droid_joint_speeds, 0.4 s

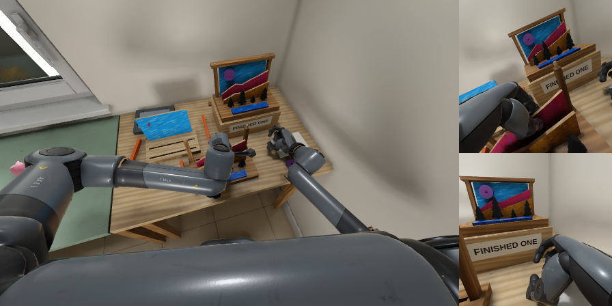R joints -11 37 -24 108 -1 -22 81, 548 -210 48, 40 57 -72, 91 -37 20, 11, tips 18 27 108, 26 65 109, 6 44 75, -13 41 66. L joints 53 39 -91 120 3 -85 123, 480 -25 95, 21 -21 -96, -96 -25 -16, 1, tips 16 -37 123, 24 -54 125, 6 -54 124, -14 -43 56. Torso joints 636. Base. Head -4 57. Camera 119 -5 637, 54 -4 -84, -8 -100 0

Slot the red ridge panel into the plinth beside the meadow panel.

[0.00, 0.00, 0.00, 0.00, 0.00, 0.00, 0.00, 0.89, 0.000, 0.000, 0.000, 0.000, 0.000, 0.000, 0.000, 0.000, 0.000, 0.000, 0.000, 0.000, 0.00, 0.00, 0.00, 0.00, 0.00, 0.00, 0.00, 0.94, -0.009, 0.058, 0.022, 0.002, -0.037, 0.013, 0.000, -0.029, 0.014, 0.000, 0.000, 0.000, 0.000, 0.000, 0.000, 0.000, 0.00, 0.00]
